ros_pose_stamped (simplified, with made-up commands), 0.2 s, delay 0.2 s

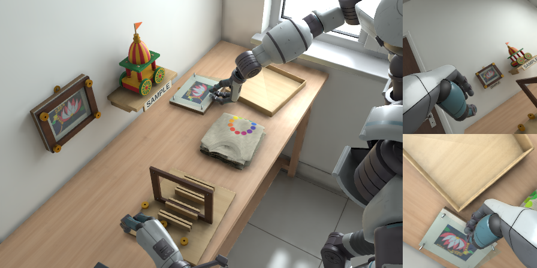R 781 -331 47, 90 10 -42, -42 -3 -91, 0, tips 20 49 153, 32 66 154, 6 66 155. L 533 472 247, 75 -15 -64, -63 13 -77, 24, tips 21 -35 153, 30 -80 155, 6 -80 155. Base. Camera 115 820 1112, 38 -60 -71, -85 -53 -1
right_pose: {position: {x: 0.7809, y: -0.3313, z: 0.0468}, orientation: {x: -0.624, y: 0.568, z: -0.354, w: 0.404}}
right_gripper: {position: 0.0000}
right_thumb: {thumb_x: 0.0201, thumb_y: 0.0488, thumb_z: 0.1529}
right_index: {index_x: 0.0323, index_y: 0.0662, index_z: 0.1537}
right_middle: {middle_x: 0.0061, middle_y: 0.0658, middle_z: 0.1551}
left_pose: {position: {x: 0.5332, y: 0.4721, z: 0.2472}, orientation: {x: -0.572, y: 0.702, z: -0.328, w: 0.268}}
left_gripper: {position: 0.0245}
left_thumb: {thumb_x: 0.0214, thumb_y: -0.0353, thumb_z: 0.1533}
left_index: {index_x: 0.0302, index_y: -0.0799, index_z: 0.1545}
left_middle: {middle_x: 0.0062, middle_y: -0.0804, middle_z: 0.1547}
base: {forward: 0.0000, left: 0.0000, turn_left: 0.000}

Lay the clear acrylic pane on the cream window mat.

right_pose: {position: {x: 0.7816, y: -0.3321, z: 0.0450}, orientation: {x: -0.634, y: 0.580, z: -0.339, w: 0.383}}
right_thumb: {thumb_x: 0.0197, thumb_y: 0.0484, thumb_z: 0.1531}
right_index: {index_x: 0.0324, index_y: 0.0672, index_z: 0.1537}
right_middle: {middle_x: 0.0027, middle_y: 0.0672, middle_z: 0.1554}
left_pose: {position: {x: 0.5336, y: 0.4718, z: 0.2473}, orientation: {x: -0.572, y: 0.702, z: -0.328, w: 0.268}}
left_gripper: {position: 0.0243}
left_thumb: {thumb_x: 0.0213, thumb_y: -0.0349, thumb_z: 0.1533}
left_middle: {middle_x: 0.0062, middle_y: -0.0805, middle_z: 0.1548}
base: {forward: -0.0001, left: 0.0000, turn_left: 0.000}
